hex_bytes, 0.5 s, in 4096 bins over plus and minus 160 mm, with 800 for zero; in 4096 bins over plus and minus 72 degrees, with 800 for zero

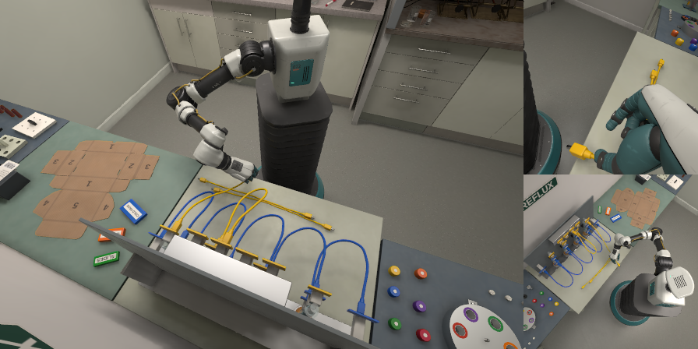R -80 785 557, 16 94 31, 94 -4 -35, 15, tips 15 26 125, 15 68 125, 7 43 74, -10 40 66, -21 39 59. Base. Camera 1679, -3 82 57, 100 4 0

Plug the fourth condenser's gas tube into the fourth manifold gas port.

7FF7E9802800800800D8680080080080080080080080080080080080080080080083485D7C3
